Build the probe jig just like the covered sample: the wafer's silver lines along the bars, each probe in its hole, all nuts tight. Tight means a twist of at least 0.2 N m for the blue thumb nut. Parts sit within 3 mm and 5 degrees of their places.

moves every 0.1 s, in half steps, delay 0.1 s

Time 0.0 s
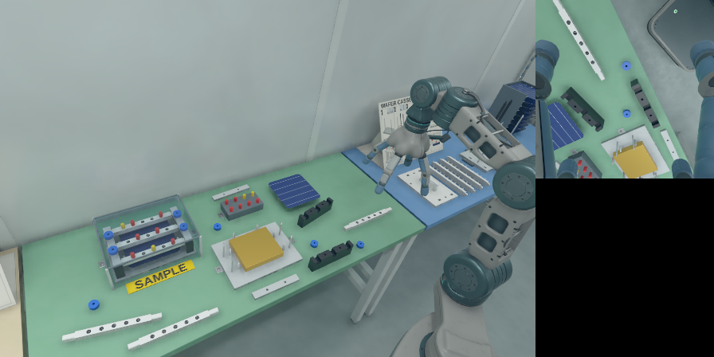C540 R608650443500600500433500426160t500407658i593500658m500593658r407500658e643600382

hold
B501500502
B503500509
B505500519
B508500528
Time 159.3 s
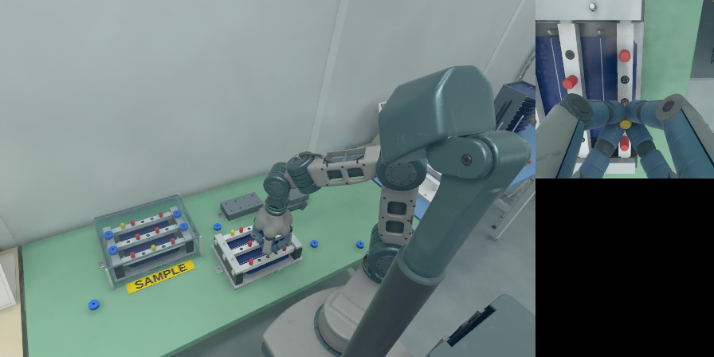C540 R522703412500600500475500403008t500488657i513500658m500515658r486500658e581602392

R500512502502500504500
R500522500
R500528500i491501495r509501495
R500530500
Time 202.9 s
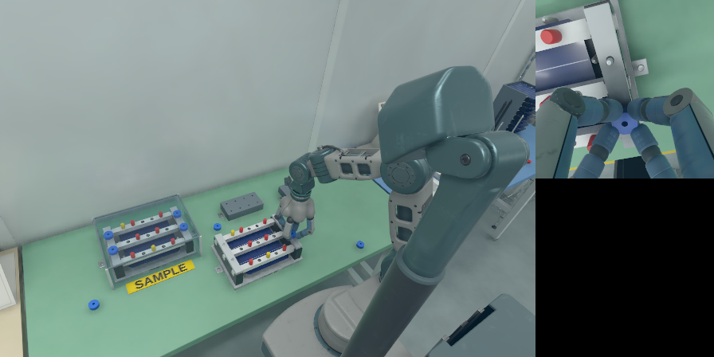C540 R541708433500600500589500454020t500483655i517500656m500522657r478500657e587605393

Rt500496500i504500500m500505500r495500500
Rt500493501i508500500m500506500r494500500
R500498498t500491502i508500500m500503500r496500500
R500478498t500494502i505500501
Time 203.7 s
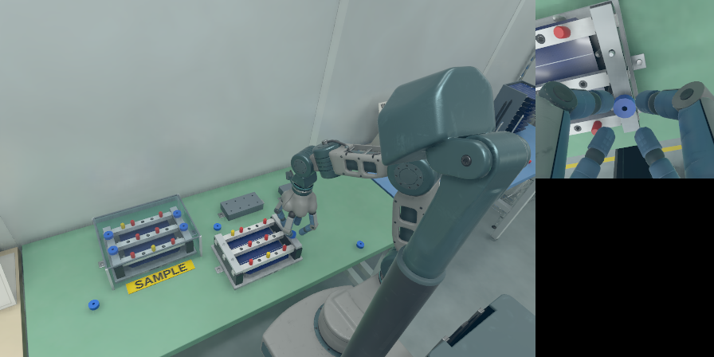C540 R541700432500600500589500455037t500472657i528500657m500529657r472500658e590603390

R558488509500414500500
R570508511500396498500
R570514511500392498500
R570516511500392500500
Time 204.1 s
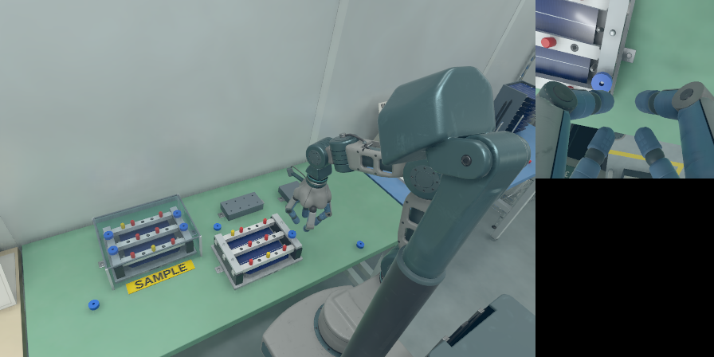C540 R552695434500600500600500509037t500472657i528500657m500528657r472500658e597601385

R570516511500392500500
R570516511500392500500
R570516511500392498500
R570516511500390498500
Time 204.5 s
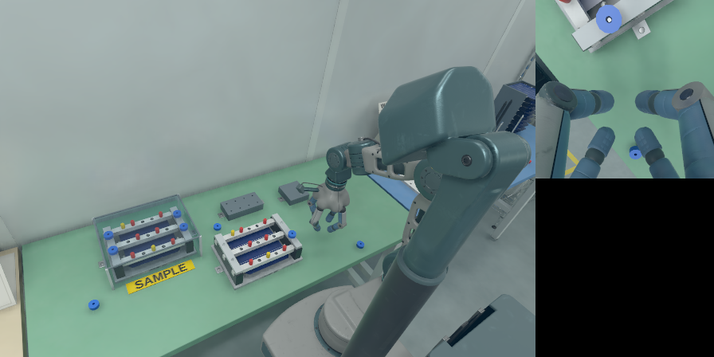C540 R566699436500600500564500577037t500472657i528500657m500528657r472500658e601601382

R570514511500390500500
R570514511502392500500
R572516509502392498500
R570516509500392498500
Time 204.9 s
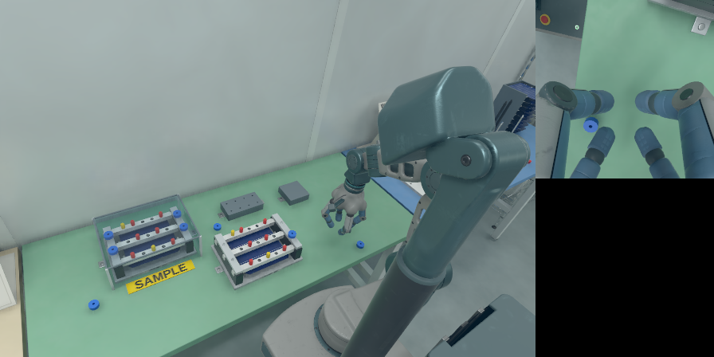C540 R581702439499600500490500600037t500472657i528500657m500528657r472500658e605601380

R570516511500392498500
R570516513502392500500e516510502
R568520510502396500500
R551540506500418498500
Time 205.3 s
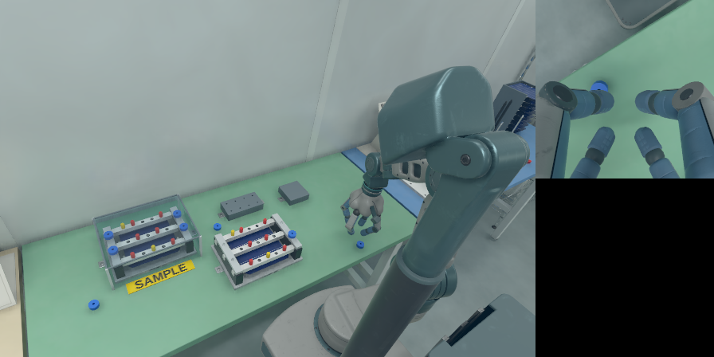C540 R596706441500600500423500564037t500472657i528500657m500528657r472500658e607602381

R531560506500446498500
R515564504500474498500
R506552499502492500500
R500530498
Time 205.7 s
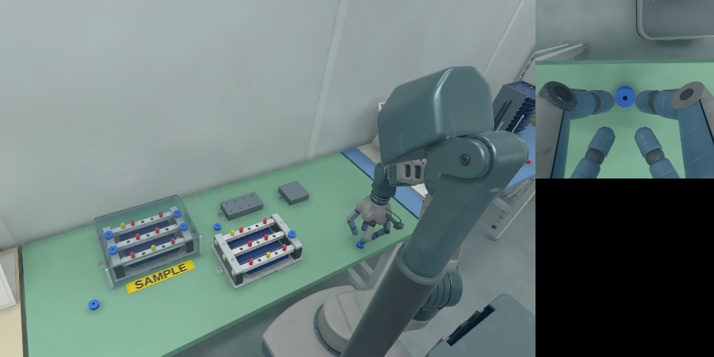C540 R604717442500600500403500525037t500472657i528500657m500528657r472500658e609605389

hold
hold
R500500500
hold
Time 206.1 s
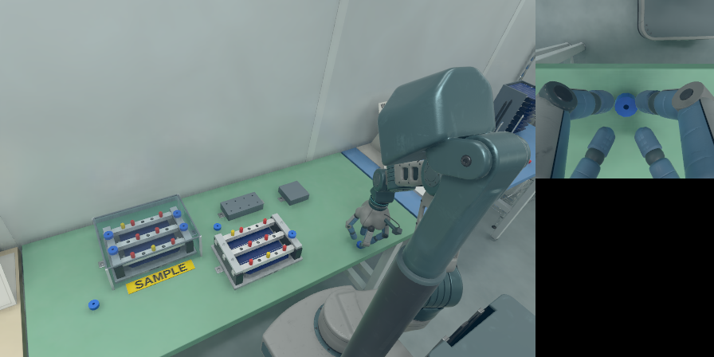C540 R604720442500600500403500525037t500472657i528500657m500528657r472500658e609605389

R500508500
R500522498
R500532496
R500532498
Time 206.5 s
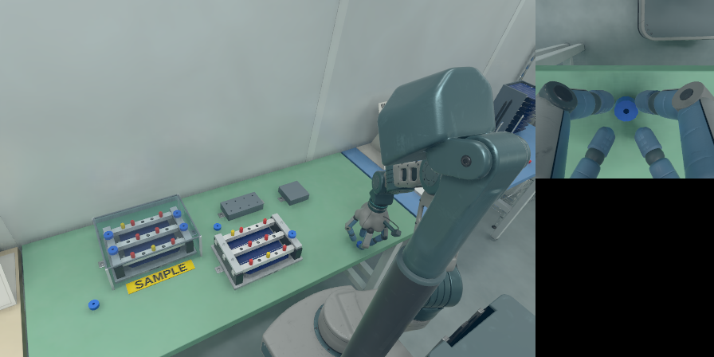C540 R604723442500600500403500525037t500472657i528500657m500528657r472500658e608606391

R500524498
hold
hold
Rt500505500i495500500m500495500r505500500
hold
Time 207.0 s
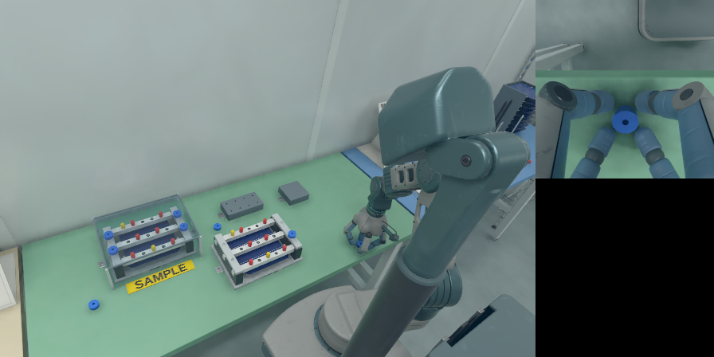C540 R604727441500600500403500525037t500472657i528500657m500528657r472500657e608607394

Rt500505500i495500500r505500500
Rt500505500i495500500m500495500r505500500
Rt500505500i495500500m500495500r505500500
Rt500505500i495500500r505500500
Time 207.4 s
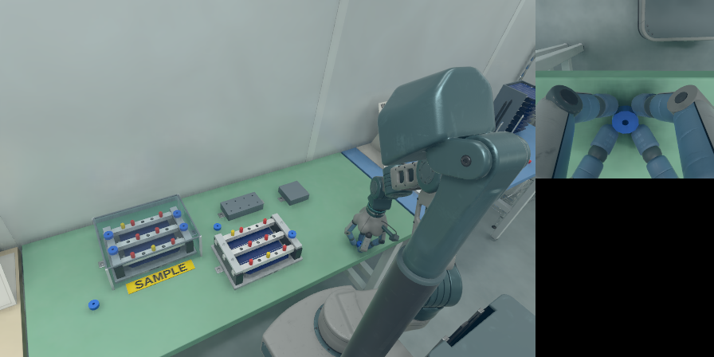C540 R604727441500600500403500525026t500478657i522500657m500523657r477500658e608607394

Rt500501499i498500499m500499499r502500499
Rt500503498i494500497m500494497r506500497
R498500502t500506497i490500495m500490495r510500495
R496480500500498500500i491500496
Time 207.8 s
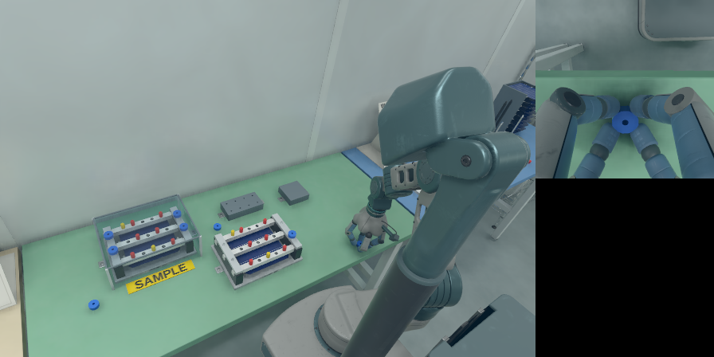C540 R604727441500600500403500525023t500480657i520500658m500522657r479500658e608607394

R488456501500490500500r509500496
R462444503500466500500
R432442504500438500500
R406450506500418498500
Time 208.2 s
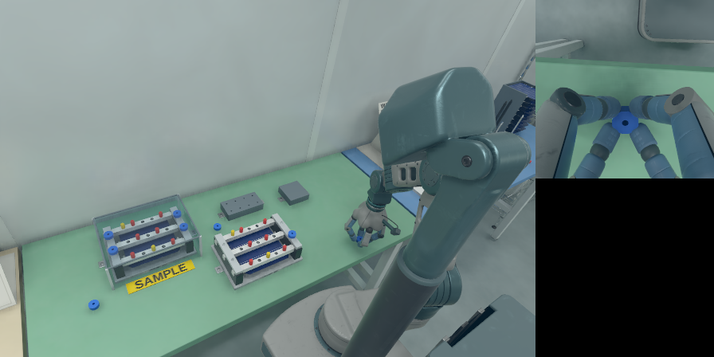C540 R599718442500600501400500508021t500481657i520500657m500521657r480500657e606604388

R392456505498406498500
R386460506498400500500
R386462508498398500500
R386462506500398500500
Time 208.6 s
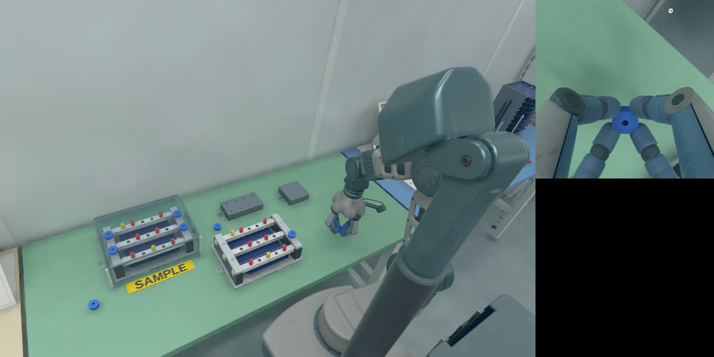C540 R579710443500600500413500451021t500481657i520500657m500521657r480500657e601603388

R386462506500398502500
R386460506498400502500
R388462506498400500500
R388466508500402500500
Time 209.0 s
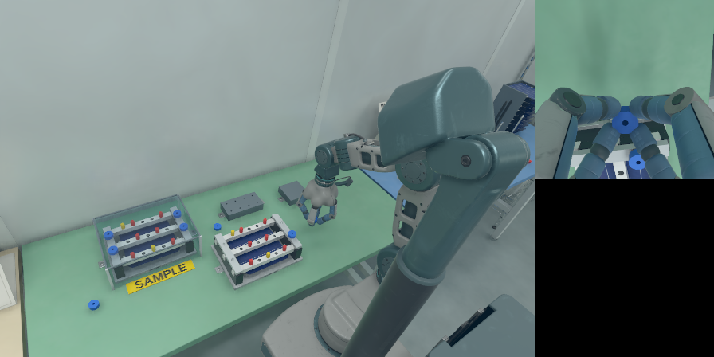C540 R556701444500600500469500405021t500481657i520500657m500521657r480500657e593602393

R396476507500408502500
R426506505500432502500
R458538503500462500500
R484550500500484500500
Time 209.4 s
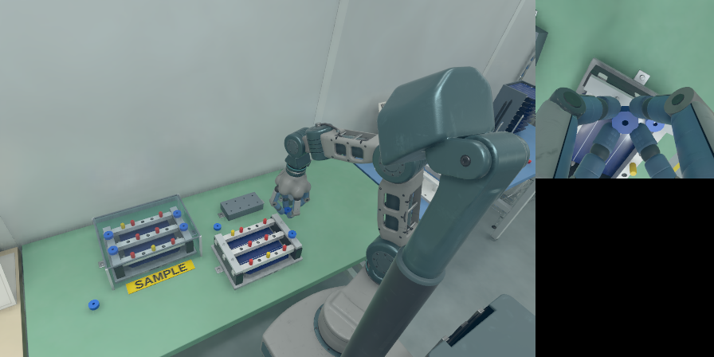C540 R534698446500600500535500406021t500481657i520500657m500521657r480500657e581604401

R496544500
R500524500
R502508500
hold
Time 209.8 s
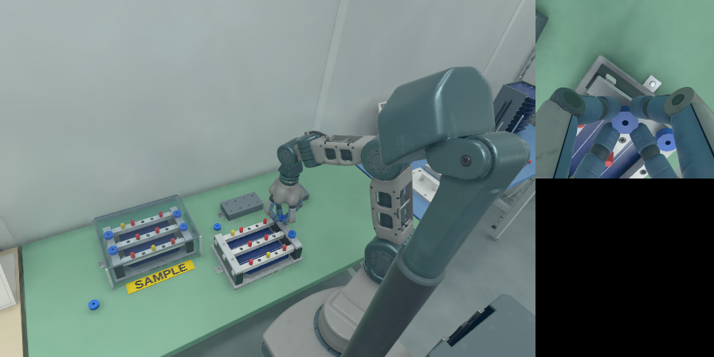C540 R533706446500600499539499408021t500481657i520500657m500521657r480500657e578605403

hold
hold
R500500500500494502500
R500502500500486502500
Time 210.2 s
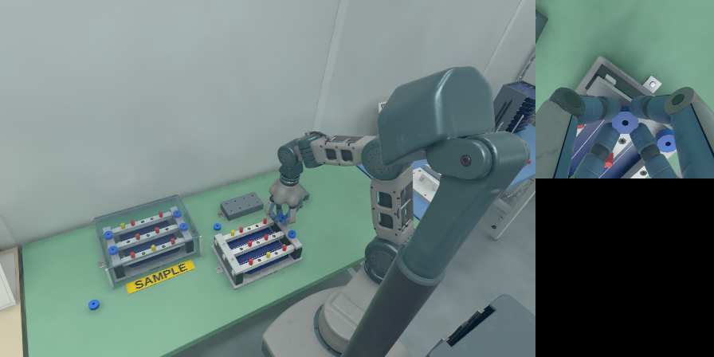C540 R533706446500600500539500408021t500481657i520500657m500521657r480500657e579605403

R500502500500482500500
R498502500500482500500
R498502500502482500500
R500502500502482500500
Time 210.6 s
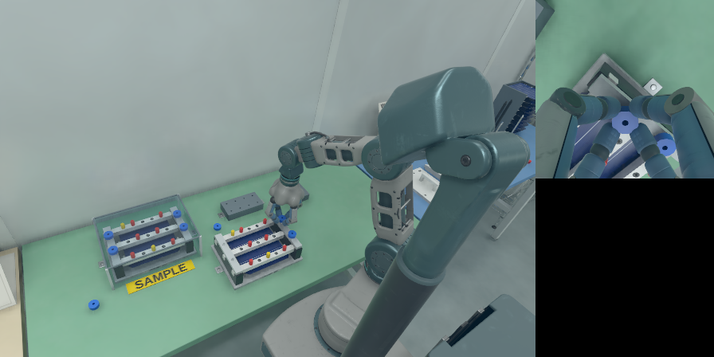C540 R533706446500600500549500413021t500481657i520500657m500521657r480500657e579605403

R500508500500486500500
R500512500500492500500
R500510500500496500500
hold
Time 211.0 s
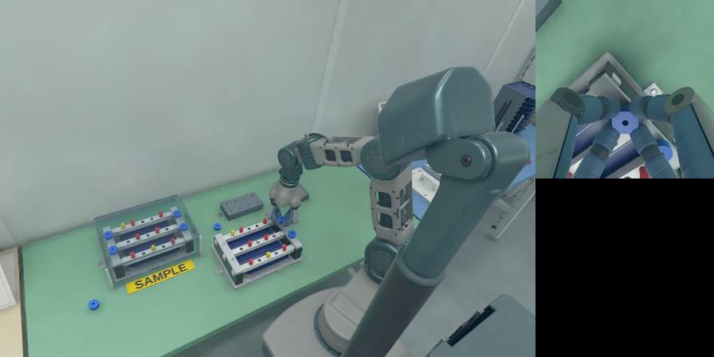C540 R533708446500600500557500418021t500481657i520500657m500521657r480500657e578605404

hold
R500500502500550500500
R500500502500600500500i491500496m500492497
R498502500500622500500
